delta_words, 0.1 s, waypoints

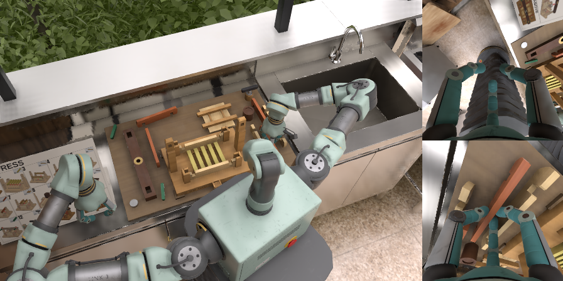R 249 1300 899, 0 100 0, -93 0 -36, 13, tips 0 -16 146, 12 8 145, -11 8 145. L -329 1045 474, 0 100 0, -35 0 94, 31, tips 0 23 147, 20 -12 147, -21 -12 146. Base. Camera 1352, 0 82 57, 100 0 0

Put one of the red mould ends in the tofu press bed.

R up 1 tipaway 0 close 13t500507497i496496498m503494498 L near 1i500500500m500500500 B500500500
